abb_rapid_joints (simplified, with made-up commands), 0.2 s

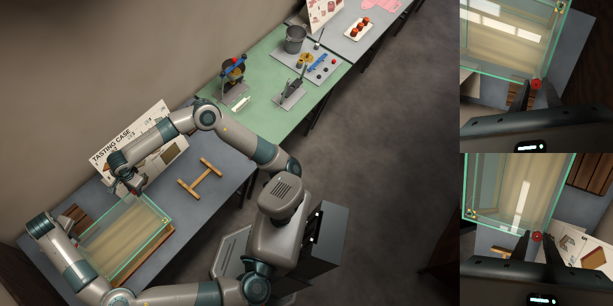R joints 129 0 -128 75 140 -73 154, 641 31 184, 0 0 -100, 98 -20 0, 36. L joints 103 30 -85 57 -87 105 -149, 754 309 185, 0 0 -100, -6 100 0, 36. Torso joints 613. Base. Camera 175 399 1437, 11 -47 -87, -94 -33 6
T_ROB_R: MoveAbsJ [128.9,0.5,-128.4,74.6,139.9,-72.7,153.7], v10, fine, tool0;
T_ROB_R: g_MoveTo 35.5;
T_ROB_L: MoveAbsJ [102.8,30.5,-85.1,57.2,-87.0,105.2,-149.1], v10, fine, tool0;
T_ROB_L: g_MoveTo 35.5;
Set_torso [612.9];
Set_base [0.0,0.0,0.0];

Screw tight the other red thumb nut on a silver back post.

T_ROB_R: MoveAbsJ [123.7,3.8,-118.6,74.4,129.9,-78.2,124.9], v200, fine, tool0;
T_ROB_R: g_MoveTo 40.5;
T_ROB_L: MoveAbsJ [102.9,30.4,-85.5,57.1,-86.6,105.1,-115.0], v10, fine, tool0;
T_ROB_L: g_MoveTo 35.9;
